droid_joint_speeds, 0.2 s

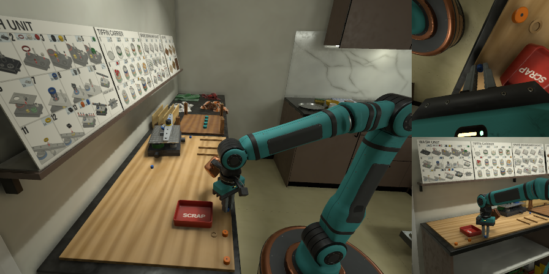R joints -7 -14 122 0 72 59, 497 54 28, 0 0 -100, 78 62 0, 14. Camera 574 646 579, 1 -91 -42, -100 -2 2

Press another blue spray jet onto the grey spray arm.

[0.00, -0.01, -0.04, 0.00, 0.05, 0.00, 0.94]
